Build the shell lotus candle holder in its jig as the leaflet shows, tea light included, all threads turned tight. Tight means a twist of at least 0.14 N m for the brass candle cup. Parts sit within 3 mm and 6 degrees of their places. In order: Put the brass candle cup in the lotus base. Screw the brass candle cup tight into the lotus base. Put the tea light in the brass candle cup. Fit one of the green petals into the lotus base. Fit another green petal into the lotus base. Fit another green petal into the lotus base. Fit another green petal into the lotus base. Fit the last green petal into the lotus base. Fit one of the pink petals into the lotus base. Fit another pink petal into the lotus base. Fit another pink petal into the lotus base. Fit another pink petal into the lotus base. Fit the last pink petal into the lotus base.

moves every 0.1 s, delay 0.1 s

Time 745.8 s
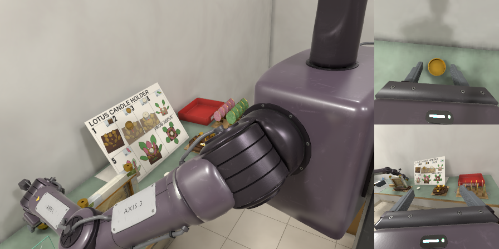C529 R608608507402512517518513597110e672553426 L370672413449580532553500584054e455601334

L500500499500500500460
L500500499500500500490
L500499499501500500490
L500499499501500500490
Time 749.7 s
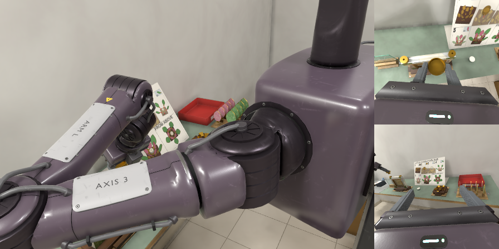C529 R608605507402512517518513598110e672548426 L448611405457580543571500571042e448559309

R500475498e500478500 L500475499e499478502
R500478499e500480500 L500478499e500480502
R500478499e500480501 L500479499e500480501
R500480499e500481502 L500481498e500481500
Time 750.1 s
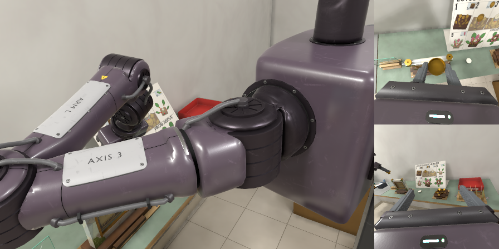C529 R608595507402512517518513597110e672539426 L448600405457580543571500571042e448550309

R500480498e500481501 L500480498e500481500
R500481498e500481501 L500481498e500481501
R500478498e500480501 L500479498e500479501
R500481498e500482501 L500481498e500482501
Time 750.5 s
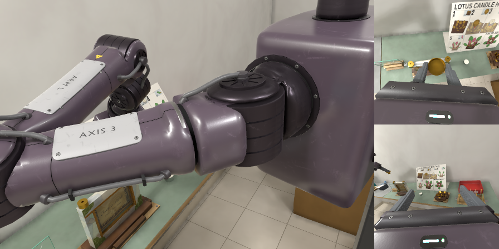C529 R608586507402512517518513597110e672530426 L448592405457580543571500571042e448541309

R500483498e500483501 L500483498e500483501
R500486499e500484503 L500487499e500483500
R500492499e500490503 L500492499e500488500
hold
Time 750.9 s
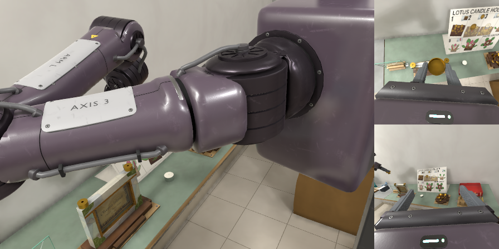C529 R608579508402512517518513598110e672524426 L448585405457580543571500571042e448534309

hold
hold
hold
R500498498
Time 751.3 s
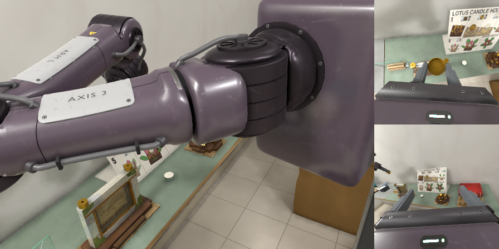C529 R608579508402512517518513597110e672524426 L448585405457580543571500571042e448534309

B501498501
B503493502
B506486504
B509479506
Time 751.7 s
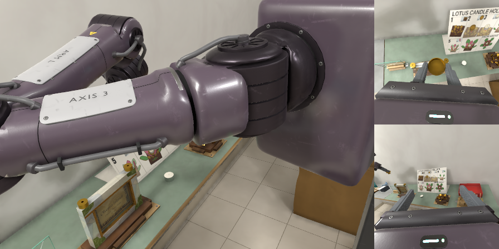C529 R608579510402512516518513598110e673524430 L449585406457579543570500571042e450534311

B512472508
B514466509
B516461510
B518457512
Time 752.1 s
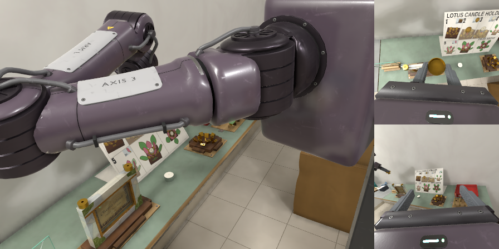C529 R609579526402512513515513598110e677524447 L453585418456580541568500573042e457534322

B520452513
B522449514
B523446515
B524443516
